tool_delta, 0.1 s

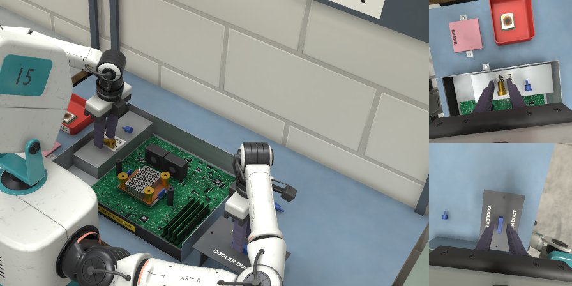R 149 1184 1007, 0 100 0, -56 0 -83, 35. L -212 1213 1364, -12 99 8, 56 0 83, 36. Base. Camera 1265, 5 66 75, 100 -7 0

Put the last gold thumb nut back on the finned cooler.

R500500500500500500500 L495500496500519500500 B500500500
